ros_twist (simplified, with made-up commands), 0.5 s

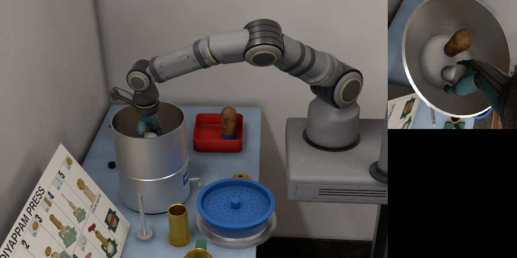R 553 75 939, 25 48 -84, -39 -75 -54, 70, tips 13 30 104, 21 110 92, 3 115 97. Base. Camera 237 1311 1780, 12 -84 -53, -99 -11 -5

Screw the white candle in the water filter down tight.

twist: {linear: {x: -0.058, y: -0.012, z: 0.000}, angular: {x: 0.00, y: 0.00, z: 2.23}}
gripper: {position: 0.074}
thumb: {thumb_x: -0.001, thumb_y: -0.003, thumb_z: 0.002}
index: {index_x: 0.002, index_y: 0.010, index_z: -0.010}
middle: {middle_x: 0.000, middle_y: 0.000, middle_z: 0.000}
cmd_vel: {linear: {x: 0.000, y: 0.000}, angular: {z: 0.000}}
